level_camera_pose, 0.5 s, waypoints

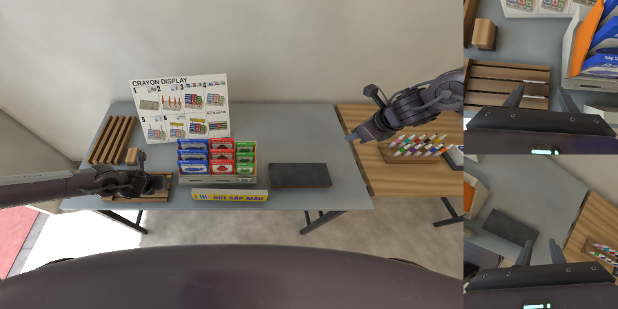R 399 482 386, 0 92 38, 83 -22 52, 34. L -290 694 321, 0 88 47, 100 1 0, 66. Base. Head 0 57. Camera 773, 0 84 54, 100 0 0
R600621347500592538583478552034 L427673330500588547600501500066 B500500500 E500500

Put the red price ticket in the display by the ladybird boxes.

L424673330500588548600501500066
